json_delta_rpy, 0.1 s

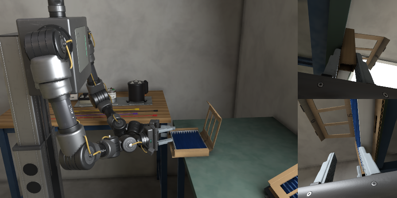R 496 10 54, 95 32 0, 2 -4 -100, 46. L 529 122 15, 97 -24 1, -1 -1 100, 29. Base. Camera 339 -1095 602, 5 95 -31, 100 -6 -2

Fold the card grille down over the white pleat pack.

{"right": {"position": {"x": 0.5, "y": -1.9, "z": 9.8}, "rotation": {"roll": -7.8, "pitch": -3.5, "yaw": 2.2}, "grip": 0.49}, "left": {"grip": 0.00}}
